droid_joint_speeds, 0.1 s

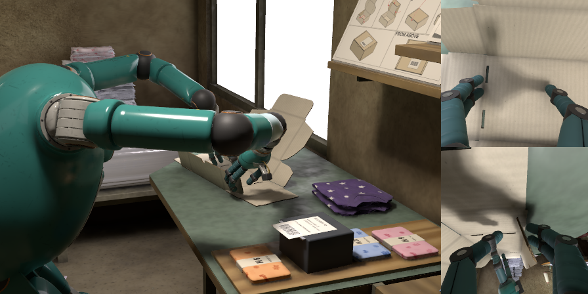R joints 101 62 -78 92 -60 58 32, 528 -69 38, -10 57 -81, -99 -16 1, 39, tips 0 -28 145, 12 27 147, -12 29 147. L joints 111 57 -89 107 -111 75 0, 567 136 21, 37 9 -93, 18 -98 -3, 104, tips 0 61 146, 12 -59 147, -12 -60 146. Torso joints 389. Base. Camera -74 -1456 571, 35 90 -27, 93 -36 0

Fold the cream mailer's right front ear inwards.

[0.13, -0.38, 0.02, -0.58, 0.15, 0.33, -0.06, 0.73, 0.000, 0.021, 0.000, 0.000, -0.018, 0.000, 0.000, 0.014, 0.001, 0.00, 0.00, 0.00, 0.00, 0.00, 0.00, -0.01, 0.30, 0.000, 0.000, 0.000, 0.000, 0.000, 0.000, 0.000, 0.000, 0.000, 0.000, 0.000, 0.000, 0.00]
